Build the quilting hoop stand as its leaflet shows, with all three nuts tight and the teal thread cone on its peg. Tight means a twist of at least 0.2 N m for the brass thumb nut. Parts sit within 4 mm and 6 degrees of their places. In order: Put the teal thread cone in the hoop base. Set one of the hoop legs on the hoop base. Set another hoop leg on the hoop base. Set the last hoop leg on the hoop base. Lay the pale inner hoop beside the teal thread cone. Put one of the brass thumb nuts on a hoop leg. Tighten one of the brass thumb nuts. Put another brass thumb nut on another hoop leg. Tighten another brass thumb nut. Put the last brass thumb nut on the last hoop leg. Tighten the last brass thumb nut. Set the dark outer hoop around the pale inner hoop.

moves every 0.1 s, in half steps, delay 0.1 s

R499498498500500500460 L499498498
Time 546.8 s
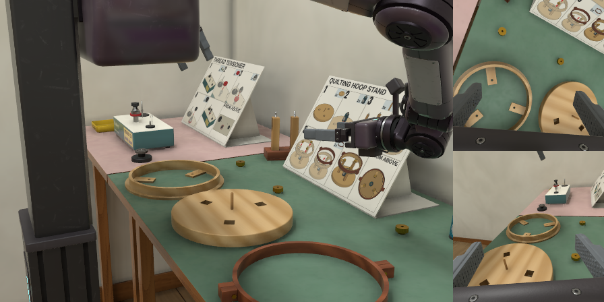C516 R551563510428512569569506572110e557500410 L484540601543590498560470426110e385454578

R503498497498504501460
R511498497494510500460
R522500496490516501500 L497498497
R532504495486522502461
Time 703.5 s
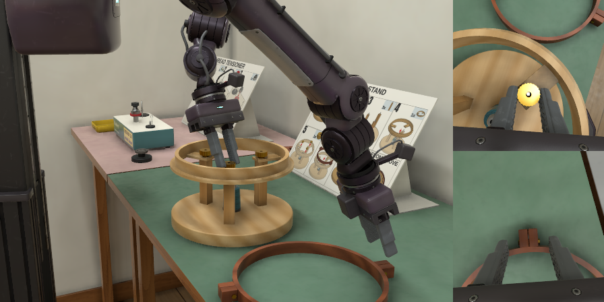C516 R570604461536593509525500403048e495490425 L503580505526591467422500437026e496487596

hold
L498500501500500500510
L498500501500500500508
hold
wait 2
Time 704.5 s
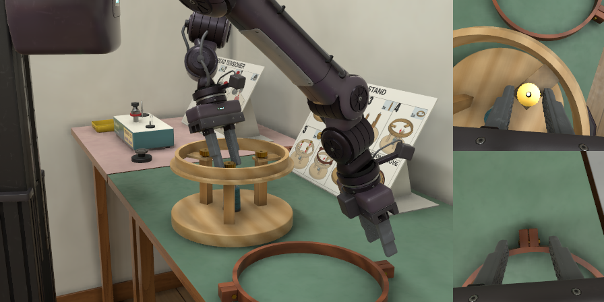C516 R570604461536593509525500403048e495490425 L503581505521594473422500437034e497487591

L499502502530500522500
L499502502530500524500
L497502503530500524500
L497500503522476518500
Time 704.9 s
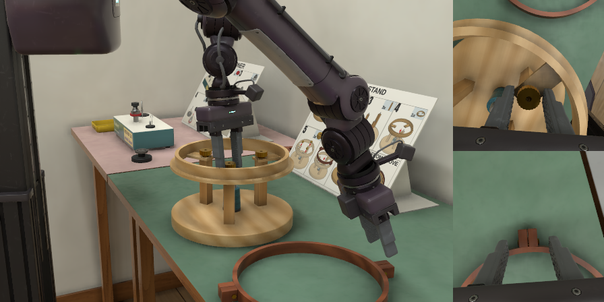C516 R570604461536593510525500403048e495490425 L503582505503600496422500437034e498485576

L497498503509432508500
L495498504501404502500e499508496
L497500505500396500500e499500498
L499500502500394500500e500500492
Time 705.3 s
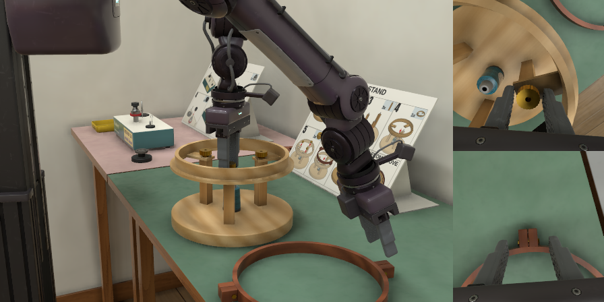C516 R570604461536593509525500403048e495490425 L503582505499600500485500401034e497487574

L498498499500392500500e500500492
L498498501499392498500e500498494
L498498501499394498500e499504498
L499498502500394500500e499504498
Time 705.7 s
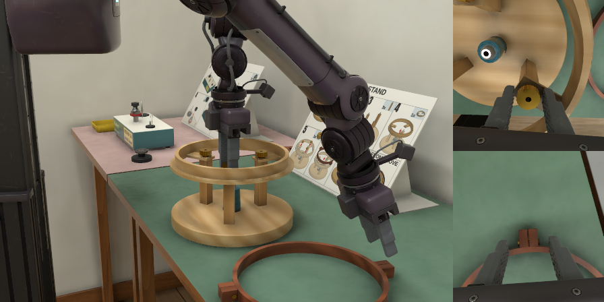C516 R570604461536593510525500403048e495490425 L503582504500600500554500416034e497487573

L497500503500394500500e500496494
L497500503500394500500e499502498
L497498503500394500500e499502498
L499498502500392500500e499504498
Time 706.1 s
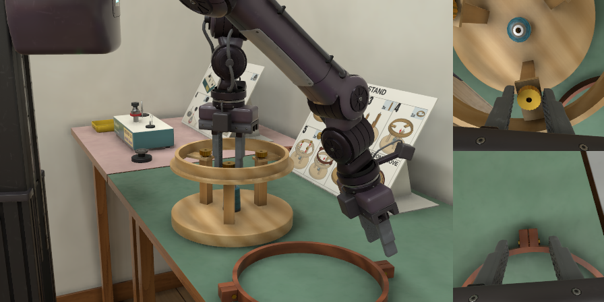C516 R570604461536593510525500403048e495490425 L503582505500600500600500492034e497487573

L498498501500394500500e499500498
L496498501500394500500e499500498
L497498503500394500500e499502498
L497498503500394500500
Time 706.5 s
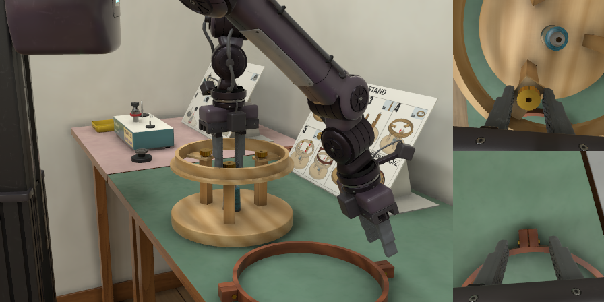C516 R570604461536593510525500403048e495490425 L503582505500600500581500559034e497487573

L499500502500394500500e497524503
L497500503500418500500
L498498501500462500500
L498498501500492500500
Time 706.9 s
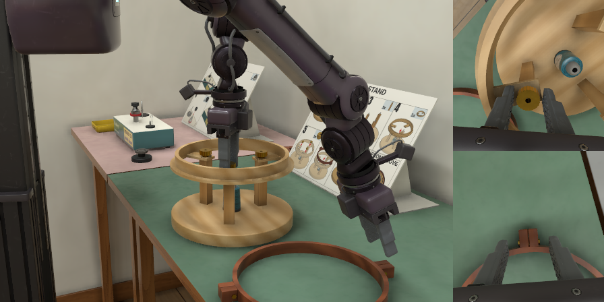C516 R570604461536593509525500403048e495490425 L503582505500600500535500594034e497491574

hold
L496498501500500500485
hold
hold
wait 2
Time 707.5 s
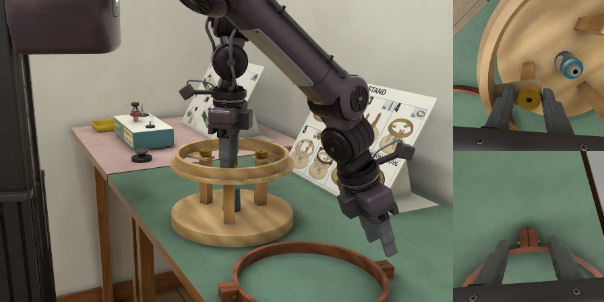C516 R570604461536593510525500403048e495490425 L503582505500600500535500594026e497491574

hold
L499500502499526498500
L499500502500570500500
L497500503500598500500e503470491
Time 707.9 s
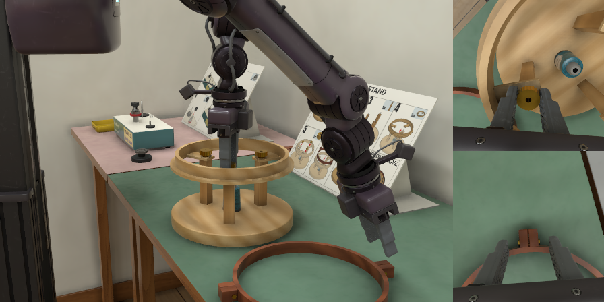C516 R570604461536593509525500403048e495490425 L503582505500600500557500582026e497490574

L497500503500606500500
L497500503500608500500
L496500501500610500500e500466485
L496500501500610500500
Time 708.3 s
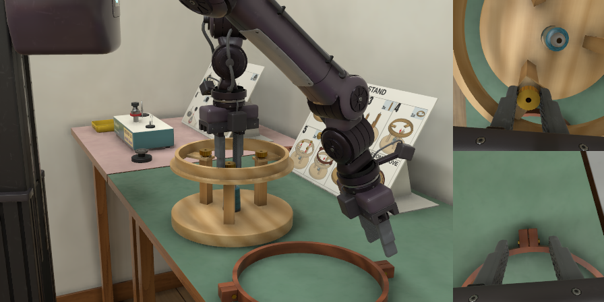C516 R570604461536593510525500403048e495490425 L503582505500600500597500524026e498482572

L496500501500608500500
L497500503500608500500e497464482
L497498503500610500500
L497498503500608500500
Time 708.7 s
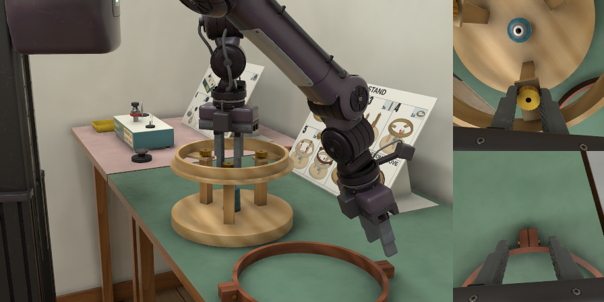C516 R570604461536593510525500403048e495490425 L503582505500600500576500435026e497474568

L496498501500608500500e497486490
L496498501500608500500e499502498
L496498501501608502500e499500498
L497498503501608502500e499496496
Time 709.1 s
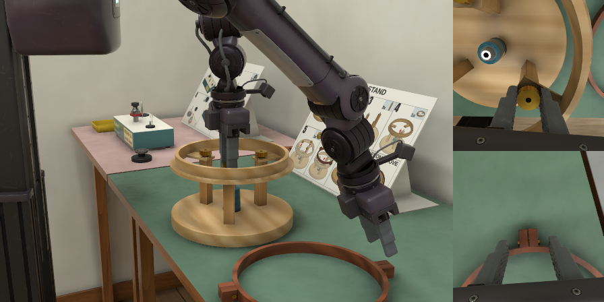C516 R570604461536593510525500403048e495490424 L503582505500600500514500401026e496472567

L499498502500610500500e499500498
L499498502500610500500e503508503
L498498501500608500500e502508499
L498500501498608501500e499500496
